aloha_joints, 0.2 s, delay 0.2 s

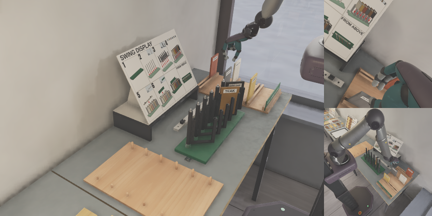R joints 42 53 11 110 -41 -20 6, 505 -197 217, 3 -1 -100, 100 -2 3, 21, tips 15 29 124, 24 64 125, 7 65 125, -10 40 66, -21 39 60. Torso joints 955. Base. Camera 31 1121 773, 47 -71 -53, -83 -56 1
[0.740, 0.927, 0.197, 1.918, -0.724, -0.344, 0.113, 0.22, 0.015, 0.029, 0.124, 0.024, 0.064, 0.125, 0.007, 0.065, 0.125, -0.010, 0.040, 0.066, -0.021, 0.039, 0.060, 0.955, 0.000, 0.000, 0.000]

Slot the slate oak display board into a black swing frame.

[0.872, 1.095, 0.285, 1.741, -0.930, -0.294, 0.157, 0.21, 0.015, 0.029, 0.124, 0.024, 0.065, 0.125, 0.006, 0.065, 0.125, -0.010, 0.041, 0.065, -0.021, 0.039, 0.059, 0.955, 0.000, 0.000, 0.000]
